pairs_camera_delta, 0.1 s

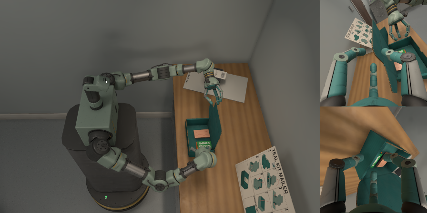R 237 274 1524, -1 1 100, -2 -100 1, 53, tips 0 -35 147, 30 17 146, -29 17 147. L 335 -29 1513, 19 94 -28, -98 18 -8, 43, tips 0 30 146, 26 -15 146, -26 -15 147. Base. Camera 2356, 0 -57 -82

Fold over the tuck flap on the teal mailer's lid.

R: position x=+2 y=+2 z=+1 grip=+1 thumb thumb_x=+0 thumb_y=+0 thumb_z=+0 index index_x=+0 index_y=+0 index_z=+0 middle middle_x=+0 middle_y=+0 middle_z=+0 | L: position x=+2 y=+13 z=-4 rotation rx=+0.0 ry=+0.0 rz=-0.1 grip=+1 thumb thumb_x=+0 thumb_y=+1 thumb_z=+1 index index_x=+0 index_y=+0 index_z=+0 middle middle_x=+0 middle_y=+0 middle_z=+0 | base forward=+0 left=+0 turn_left=+0.0
